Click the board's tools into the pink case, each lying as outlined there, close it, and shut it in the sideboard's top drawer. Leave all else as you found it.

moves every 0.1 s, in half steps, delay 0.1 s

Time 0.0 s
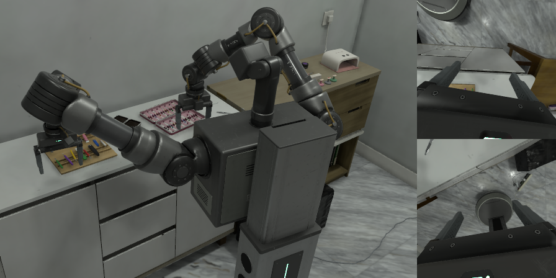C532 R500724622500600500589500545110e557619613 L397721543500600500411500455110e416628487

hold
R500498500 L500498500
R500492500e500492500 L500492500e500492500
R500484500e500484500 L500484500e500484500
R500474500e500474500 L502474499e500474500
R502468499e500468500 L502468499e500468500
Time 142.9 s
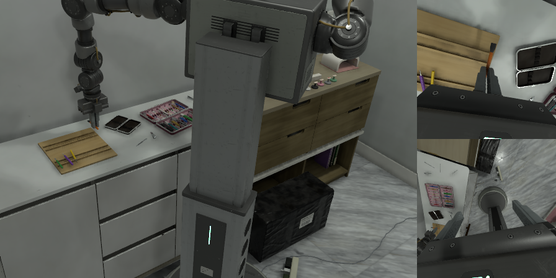C532 R579640663500600500591500459110e609536614 L402750654500600500576500565005e399618642

L592500570
L594500570500496500500
L592500569498496501500
L592500570498496501500
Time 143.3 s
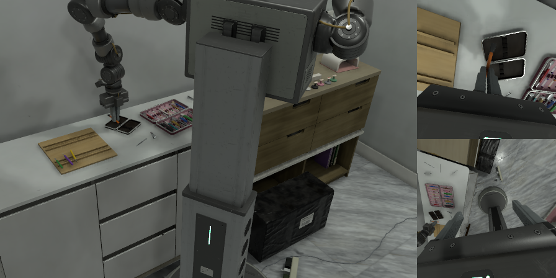C532 R579640664500600500591500459110e609536614 L420750668500600500575500567005e403623646

L593500572500496500500
L592502570500496500500e545540545
L592502569500496500500
L592504570
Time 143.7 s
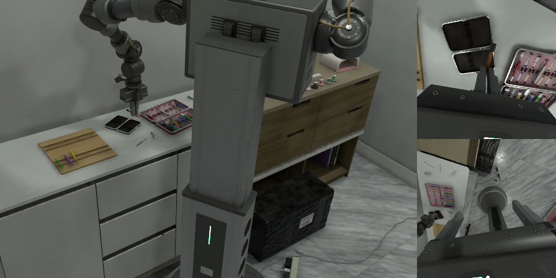C532 R579640664500600500591500459110e609536614 L438750683500600500573500569005e410631653

L592508570500496500500
L589516567500496500500
L580522559501496502500
L562526546
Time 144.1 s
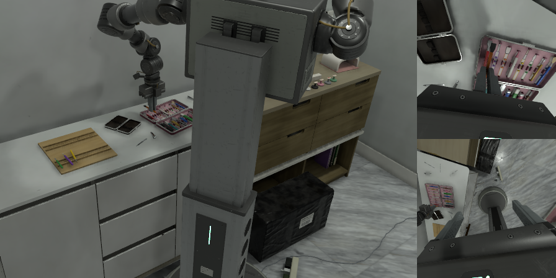C532 R579640664500600500591500459110e609536614 L456752696500600500571500570005e422640663

L536526529
L514520512
hold
L499502498
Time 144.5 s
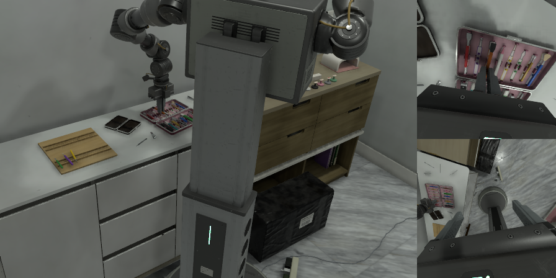C532 R580640664500600500591500459110e609536614 L463757702500600500571500571005e432646668

hold
hold
L501508502
L501514502
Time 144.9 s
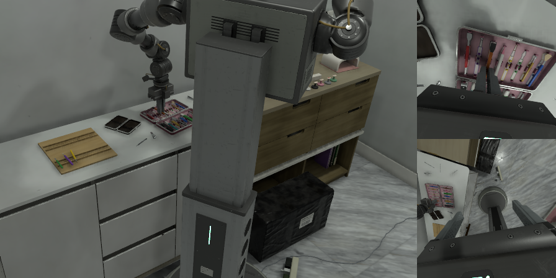C532 R579640664500600500591500459110e609536614 L463757702500600500571500571005e432646667

L502516499
L501514498
L499510498
L500504500500500500510
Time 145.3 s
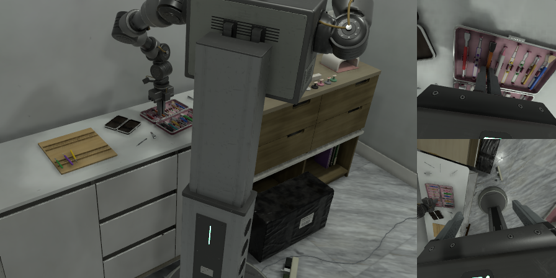C532 R579640664500600500591500459110e609536614 L463760702500600500571500571005e434648668

L500500500500500500507
hold
L500500500
L500498500
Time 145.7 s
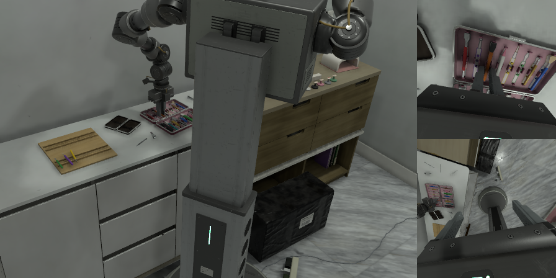C532 R579640664500600500591500459110e609536614 L463760702500600500571500571012e434649667

L500488500
L500480500
L492484509
L486494515
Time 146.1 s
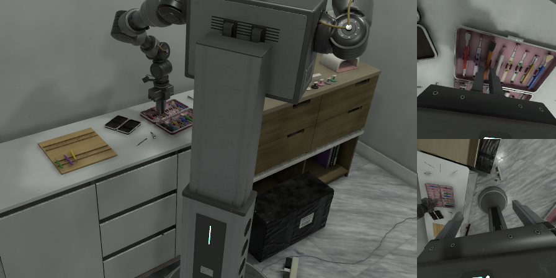C532 R579640664500600500591500459110e609536614 L463758702500600500571500571012e433647667

L487500512
hold
hold
L500500500500500500488
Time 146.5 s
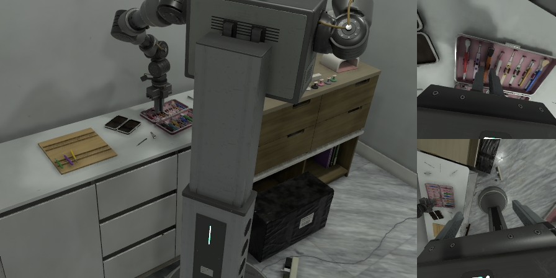C532 R579640664500600500591500459110e609536614 L461758704500600500571500571012e433647668

hold
hold
hold
hold
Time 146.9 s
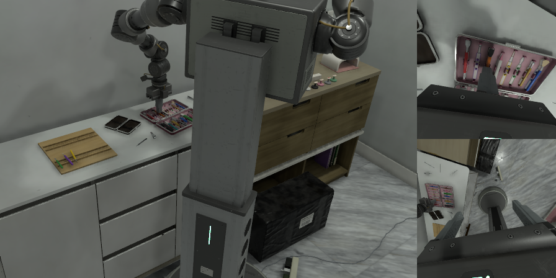C532 R579640664500600500591500459110e609536614 L461758704500600500571500571000e433647668

L500506500
L500512500
L501518498
L501520498
hold
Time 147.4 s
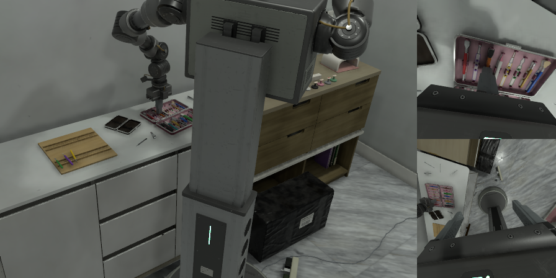C532 R580640663500600500591500459110e609536614 L461759704500600500571500571000e434648668

L499520498
hold
hold
L499506498
L496492495500498500500
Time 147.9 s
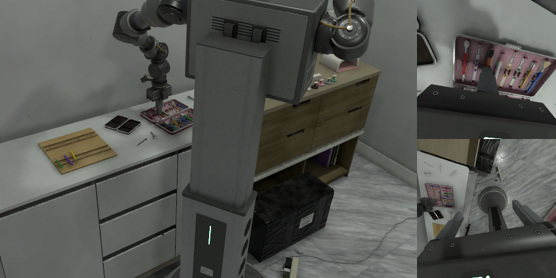C532 R580640663500600500591500459110e609536614 L461759704500600500571500571000e434648668

L482472476500480500500
L461454453500458500513
L444454431500440500500
L432464420500428500500
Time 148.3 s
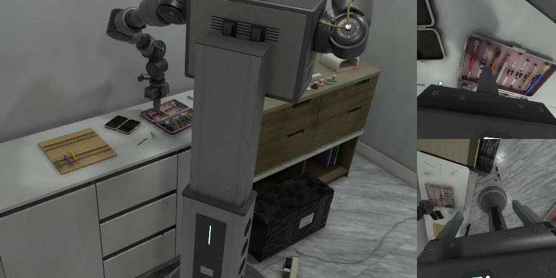C532 R579640664500600500591500459110e609536614 L457755700500600500561500579000e427644665

L429478415499424498500
L427488416499422498500
L430494419500424500500
L430498419500424500500
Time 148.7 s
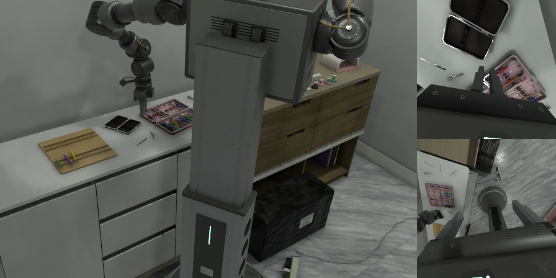C532 R579640663500600500591500459110e609536614 L443750683500600500514500599013e412636654

L429498415500422500500
L429498415499424498500
L429498415499424498500
L427500416500422500500
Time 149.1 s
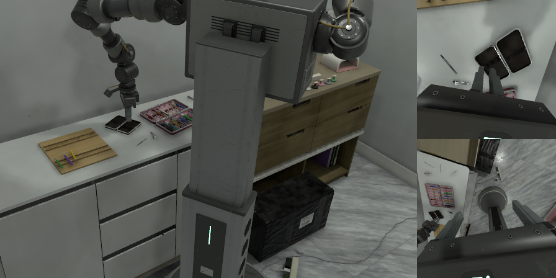C532 R580640663500600500591500459110e609536614 L430749667500600500462500593013e404627646

L429500417500422500500
L429500417500424500500
L429500417500426500500
L429500415500424500500
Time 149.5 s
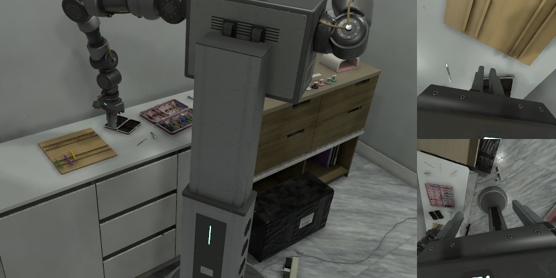C532 R579640664500600500591500459110e609536614 L415749650500600500420500560013e399619641

L429500415500422500500
L429500417500424500500
L427504417500424500500
L430506419500424500500
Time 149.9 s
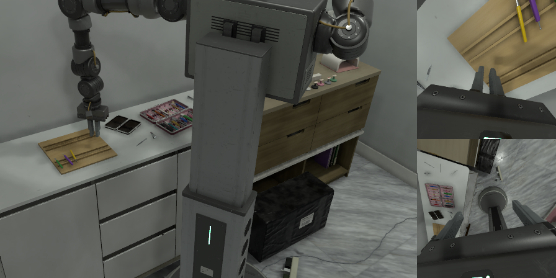C532 R579640663500600500591500459110e609536614 L401749633500600500401500511013e397617638

L435510421500428500500
L443514429500436500500
L459520448500456500500e500536479
L477520471502474499500
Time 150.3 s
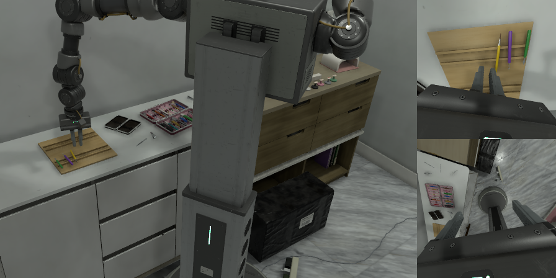C532 R579640664500600500591500459110e609536614 L388751618500600500407500463013e396621633

L491514492
L497506497
hold
hold
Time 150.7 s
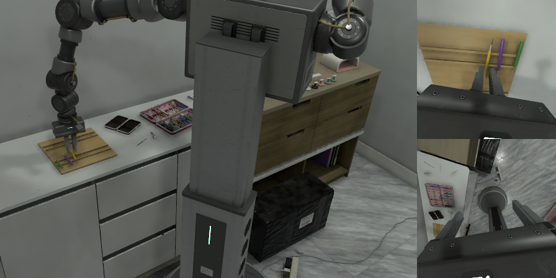C532 R579640664500600500591500459110e609536614 L385754614501600500412501452013e397625631

hold
L502508499500498500500
L504516499
L504520499498498501500
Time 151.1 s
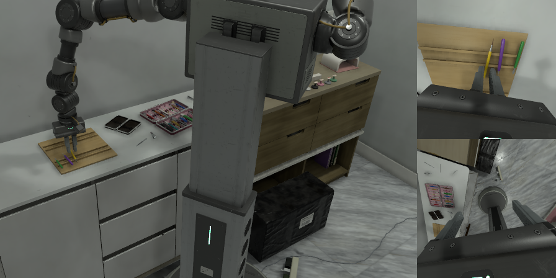C532 R579640663500600500591500459110e609536614 L385755614500600500413501451013e397626631

L502516499
L501510502
L500504500500500500487
hold
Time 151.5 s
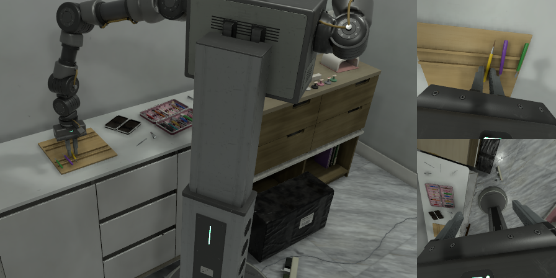C532 R579640664500600500591500459110e609536614 L385758614500600500413500451013e397629630

hold
hold
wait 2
L500498500
L500486500
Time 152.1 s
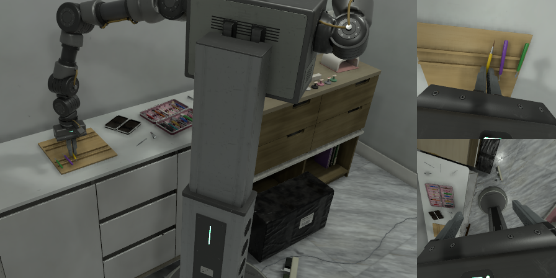C532 R579640664500600500591500459110e609536614 L385758614500600500413500451005e397629630

L506474505500504500500
L525466526500524500500
L549468552500546500500
L569474575500562500500
